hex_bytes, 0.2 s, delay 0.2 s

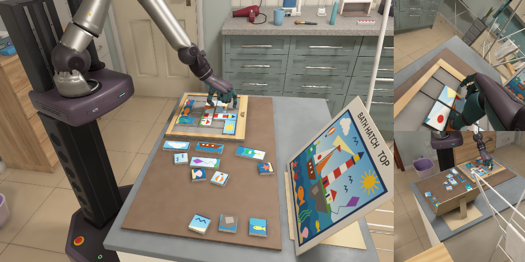R 68 541 922, 0 100 0, 98 0 -19, 45, tips 15 9 120, 15 94 124, 7 44 68, -10 40 60, -21 39 54. Camera 579, -3 58 81, 100 5 0

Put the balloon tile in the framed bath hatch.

6447EE78C80A7F68214ED8098208088008008008008008008008078157FB7FD812
